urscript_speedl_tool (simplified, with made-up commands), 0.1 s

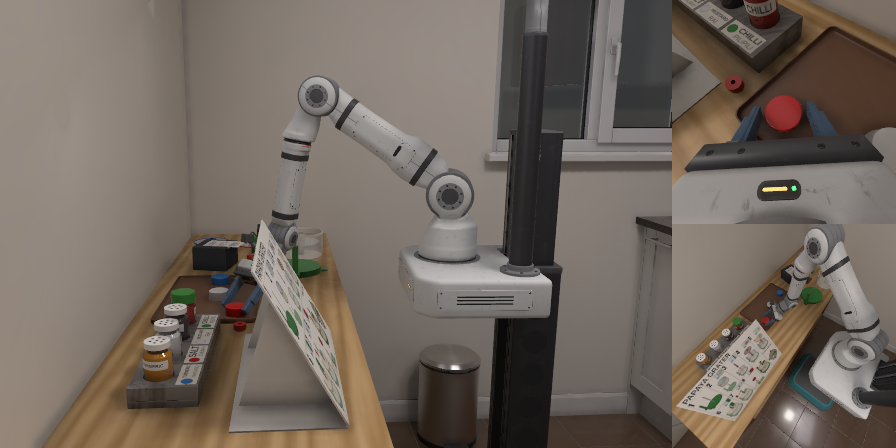R -242 488 1432, -46 67 -59, -78 1 62, 64. Base. Camera 513, 0 19 98, 100 -1 0

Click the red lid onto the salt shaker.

speedl(in_tool([0.006, 0.001, -0.004, 0.00, 0.00, 0.00]), a=5)
rq_move(199)
set_base([0.000, 0.000, 0.00])
